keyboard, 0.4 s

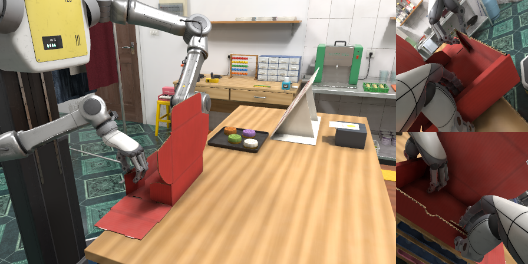R -211 457 846, 0 100 0, 92 0 -40, 15, tips 17 40 130, 24 71 133, 6 73 132, -11 79 132. L -47 496 958, 9 100 -4, 47 -1 88, 64, tips 12 -10 134, 24 -89 136, 6 -91 135, -12 -92 131. Base. Camera 1366, -1 35 94, 100 1 0

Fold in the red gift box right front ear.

R> a2 r38 s7 z36 thumb -5 -28 4 index 1 18 3 middle 0 8 2 ring 0 5 0 L> x1 index 1 -2 0
